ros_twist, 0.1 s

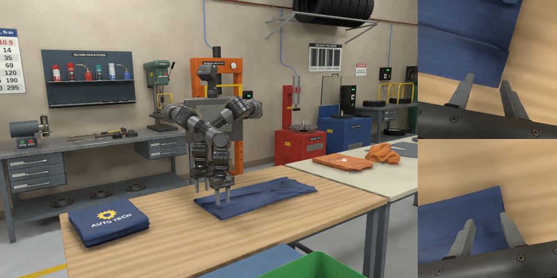R 598 -12 76, -1 0 -100, 43 -90 -1, 43. L 431 -101 75, 0 0 -100, 43 -90 0, 45. Base. Camera 1874 -152 621, -98 7 -19, 7 100 -3

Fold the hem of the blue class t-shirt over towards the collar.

right_twist: {linear: {x: -0.009, y: -0.011, z: -0.076}, angular: {x: -0.02, y: -0.02, z: -0.04}}
right_gripper: {position: 0.045}
left_twist: {linear: {x: 0.001, y: -0.009, z: -0.078}, angular: {x: 0.00, y: 0.02, z: -0.04}}
left_gripper: {position: 0.048}
cmd_vel: {linear: {x: 0.000, y: 0.000}, angular: {z: 0.00}}
